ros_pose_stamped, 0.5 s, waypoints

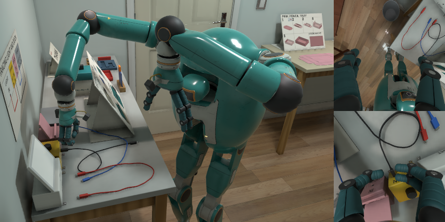R 496 -303 77, 0 0 -100, 82 57 0, 22, tips 0 -20 129, 12 19 131, -12 19 131. L 427 104 335, 0 0 -100, 0 -100 0, 126, tips 0 75 145, 12 -74 147, -12 -74 147. Base. Camera 962 552 757, -66 -55 -51, -66 75 4
right_pose: {position: {x: 0.4965, y: -0.3027, z: 0.0774}, orientation: {x: -0.466, y: -0.885, z: -0.002, w: 0.000}}
right_gripper: {position: 0.0216}
right_thumb: {thumb_x: 0.0000, thumb_y: -0.0197, thumb_z: 0.1295}
right_index: {index_x: 0.0115, index_y: 0.0190, index_z: 0.1310}
right_middle: {middle_x: -0.0115, middle_y: 0.0190, middle_z: 0.1305}
left_pose: {position: {x: 0.4267, y: 0.1044, z: 0.3350}, orientation: {x: 1.000, y: 0.000, z: 0.001, w: 0.001}}
left_gripper: {position: 0.1261}
left_thumb: {thumb_x: 0.0000, thumb_y: 0.0751, thumb_z: 0.1454}
left_index: {index_x: 0.0115, index_y: -0.0741, index_z: 0.1465}
left_middle: {middle_x: -0.0115, middle_y: -0.0741, middle_z: 0.1465}
base: {forward: 0.0000, left: 0.0000, turn_left: 0.000}

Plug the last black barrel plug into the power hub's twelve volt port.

right_pose: {position: {x: 0.4908, y: -0.2949, z: 0.0790}, orientation: {x: -0.701, y: -0.713, z: -0.002, w: 0.004}}
right_gripper: {position: 0.0215}
right_thumb: {thumb_x: 0.0000, thumb_y: -0.0196, thumb_z: 0.1295}
right_index: {index_x: 0.0115, index_y: 0.0191, index_z: 0.1309}
right_middle: {middle_x: -0.0115, middle_y: 0.0188, middle_z: 0.1304}
left_pose: {position: {x: 0.4265, y: 0.1043, z: 0.3342}, orientation: {x: 1.000, y: 0.000, z: 0.001, w: 0.001}}
base: {forward: 0.0000, left: -0.0001, turn_left: 0.000}
